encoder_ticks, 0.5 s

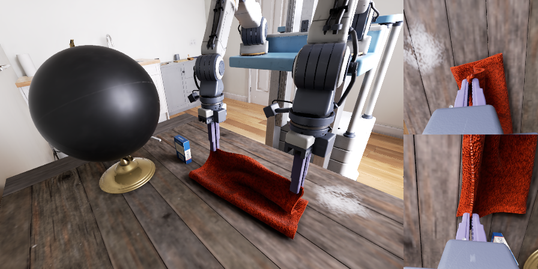R joints -25 61 80 0 39 -65, 751 30 59, 1 0 -100, 100 0 1, 4. L joints 14 55 88 0 37 76, 759 302 77, 0 0 -100, 100 0 0, 5. Torso joints 736. Camera 1092 426 381, -53 -71 -46, -77 63 -9
1768,2740,2957,2048,2491,1304,4,2204,2679,3049,2048,2465,2913,5,736

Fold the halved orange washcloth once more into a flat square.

1766,2724,2825,2026,2605,1321,1,2197,2657,2836,2051,2692,2919,0,736
